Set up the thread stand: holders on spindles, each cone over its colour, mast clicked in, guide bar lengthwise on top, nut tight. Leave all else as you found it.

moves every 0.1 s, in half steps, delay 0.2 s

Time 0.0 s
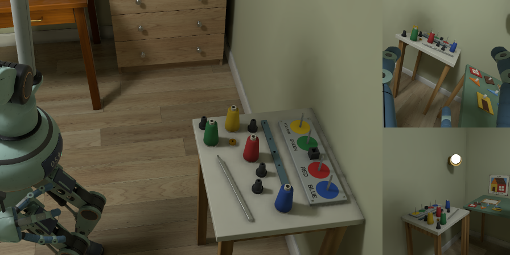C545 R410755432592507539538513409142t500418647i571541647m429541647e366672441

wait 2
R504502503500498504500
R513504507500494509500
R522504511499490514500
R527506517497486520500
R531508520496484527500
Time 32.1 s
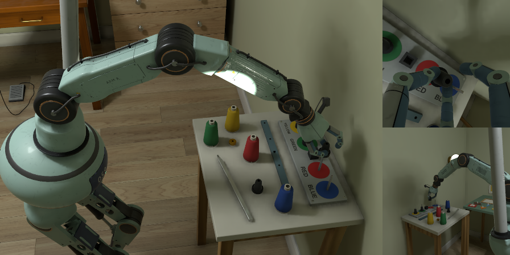C545 R601766503557582502524485404030t500481647i528516647m486510647e487677503

R500500500
hold
hold
R499510498498498501500
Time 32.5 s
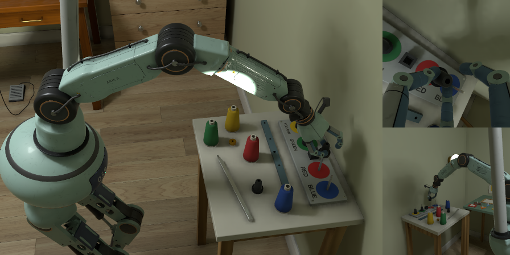C545 R601766503557582501523485404030t500481647i528516647m486510647e487678503

R499520498496496502500
R499524498
R500526500
R500534500
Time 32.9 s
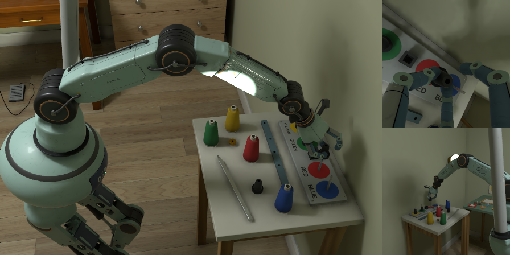C545 R601769503557582501525484404030t500481647i528516647m486510647e488679503

R500544500
R500550500
R500550500
R500542500
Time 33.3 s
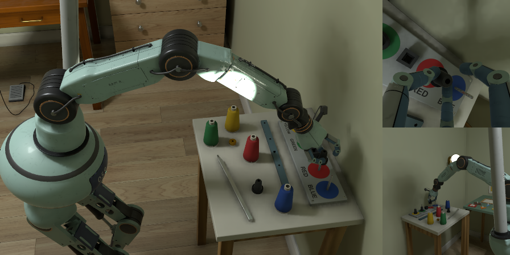C545 R601775503556583501525484405030t500481647i528516647m486510647e490683503

R500532500
R500516500
hold
hold
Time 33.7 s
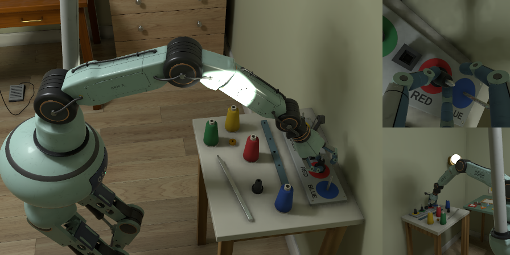C545 R601784503556583501525484405030t500481647i528516647m486510647e492688503

hold
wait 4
Rt500488499m493504499
Rt500491497
Rt500492497m493504499
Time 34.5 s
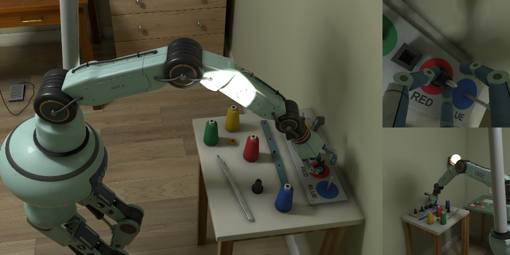C545 R601786503557582501525484405030t500481647i528516647m486510647e492689503

R498500501t500491500m491506500
Rt500495502m492504501
Rm494502501
Rt500501501
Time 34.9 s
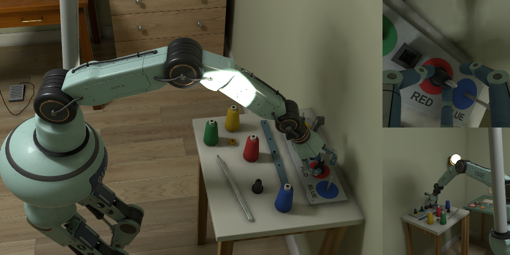C545 R601786503557582501525484405043t500470644i528516647m478514645e492688503

hold
hold
hold
R492470498
R477442492499500498500
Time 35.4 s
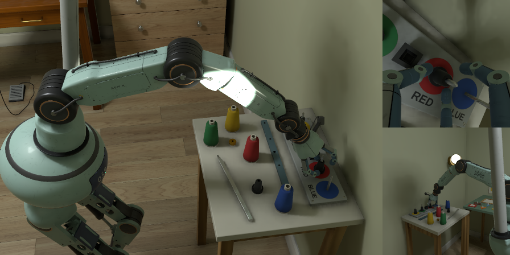C545 R601786503557582501525484405048t500468646i528516647m473516646e492688503

R448442483496498493500
R420466473494498489500
R403484468492498486500
R396496467492498484500
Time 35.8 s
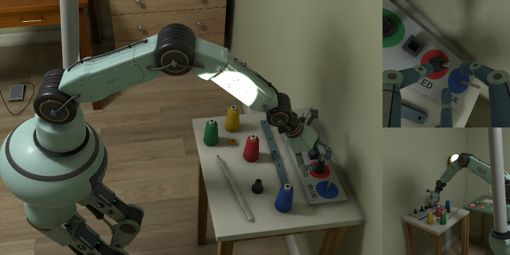C545 R593776501560580500525481405048t500468646i528516647m473516646e487677502

R396502467492498484500
R399504463490500485500
R398506466489500483500
R401508467489502483500
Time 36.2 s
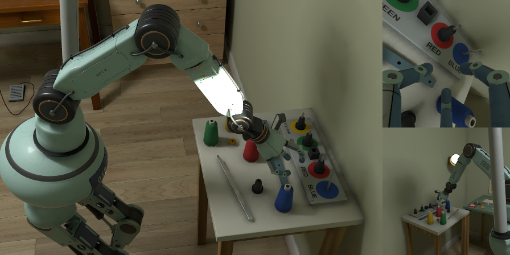C545 R572775493569572496524472407048t500468646i528516647m473516646e477662499

R421514474492502489500
R442520481492500493500
R468516490
hold
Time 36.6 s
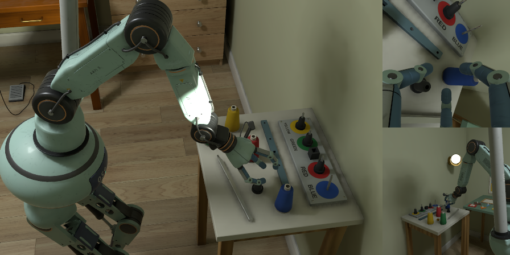C545 R553777487576564490519463409048t500468646i528516647m473516646e472657496

R500500500
hold
R502504499
R502526499
R502548499
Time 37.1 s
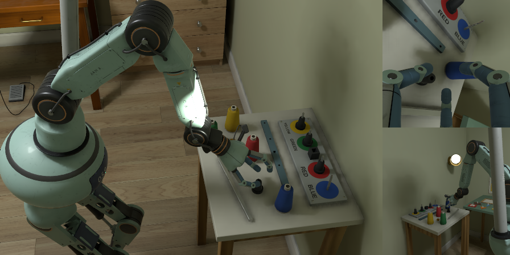C545 R550778486577563489519461410048t500468646i528516647m473516646e472657496

R500554500
R500546500
R500526500
hold
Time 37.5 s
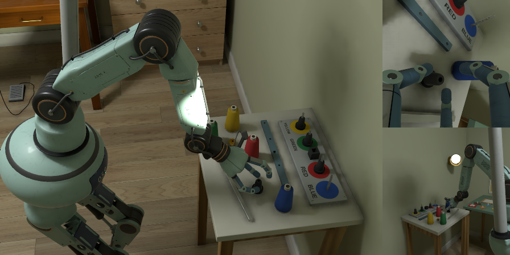C545 R551786486577563489519461410048t500468646i528516647m473516646e478664495

hold
hold
Rt500513501m507496502
hold
Rt500512500m508495501
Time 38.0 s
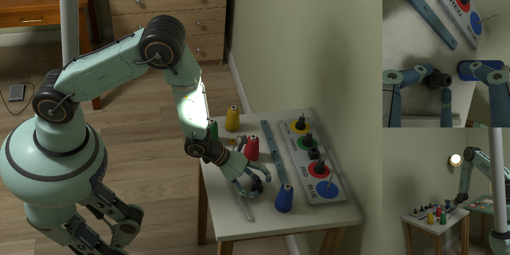C545 R551790486577563489519461410048t500468646i528516647m473516646e480667494

Rm509495499
hold
Rt500502499m506496498
Rt500503499m508494497
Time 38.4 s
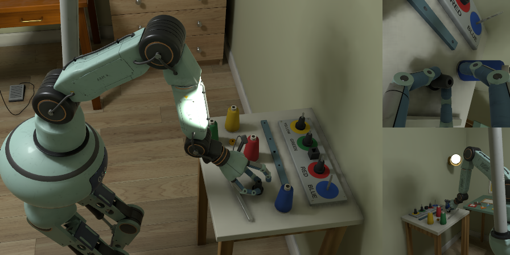C545 R551790486577563489519461410033t500481647i528516647m480512648e480667494

Rt500504498m510492495
Rt500506498m511490494
Rt500507497m511489493
Rt500509496m510488493
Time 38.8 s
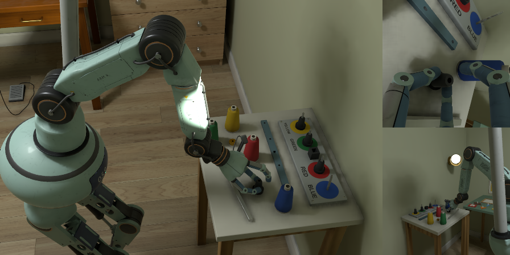C545 R551790486577563489519461410031t500481647i528516647m484510647e480667495

hold
R503496501
R513474500502502499500
R529448498
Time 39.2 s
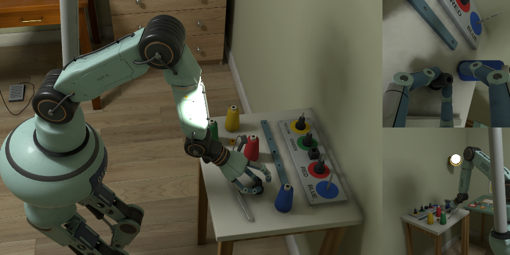C545 R551789486577563489519461410030t500481647i528516647m486510647e480667495

R540426499504502500500
R549414499504502500500
R554416499504504500500
R563422498506504499500
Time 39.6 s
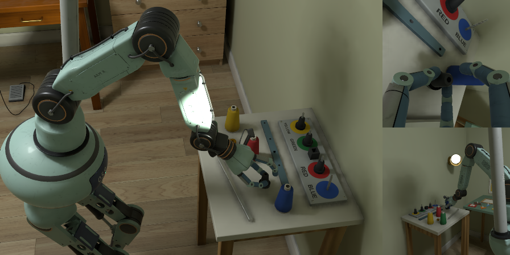C545 R555782485577563489518462409030t500481647i528516647m486510647e475660495

R577438495
R588456494504502500500
R597476496506502499500
R600492496505502497500
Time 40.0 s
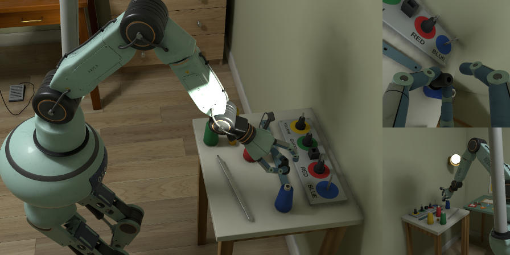C545 R569763485577563490516466407030t500481647i528516647m486510647e470655497

R599510495504502498500
R595520495504502498500
R580528496504502498500
R560528497504502498500
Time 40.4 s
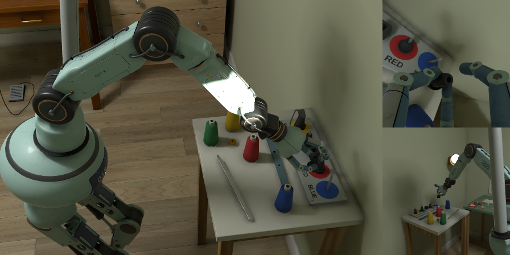C545 R591761484577563492514470406030t500481647i528516647m486510647e478664496

R531518499
hold
hold
hold
